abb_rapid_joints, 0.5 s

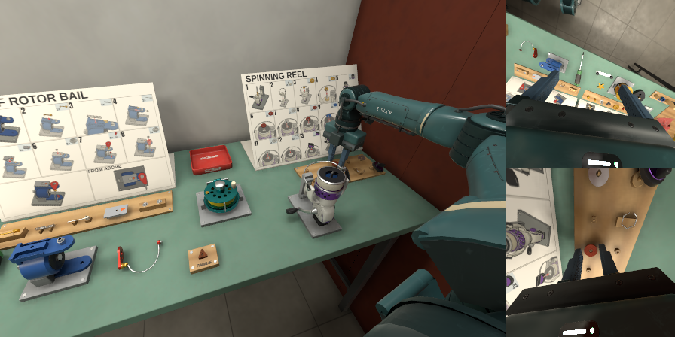R joints 84 69 -89 65 -90 84 79, 473 -555 29, 0 0 -100, -99 -12 0, 31. L joints -9 132 29 92 133 -102 21, 379 365 354, 0 0 -100, 0 100 0, 110. Torso joints 305. Base. Head -29 38. Camera 105 -42 445, 69 -38 -62, -48 -88 0
T_ROB_R: MoveAbsJ [83.7,69.4,-89.3,65.0,-89.8,84.5,78.6], vmax, fine, tool0;
T_ROB_R: g_MoveTo 30.7;
T_ROB_L: MoveAbsJ [-9.0,131.8,29.0,91.5,132.7,-101.6,20.5], vmax, fine, tool0;
T_ROB_L: g_MoveTo 110.0;
Set_torso [304.9];
Set_base [0.0,0.0,0.0];
Set_head [-28.9,38.2];

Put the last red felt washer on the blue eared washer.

T_ROB_R: MoveAbsJ [83.5,69.5,-89.3,65.2,-89.8,84.3,78.7], vmax, fine, tool0;
T_ROB_R: g_MoveTo 14.4;
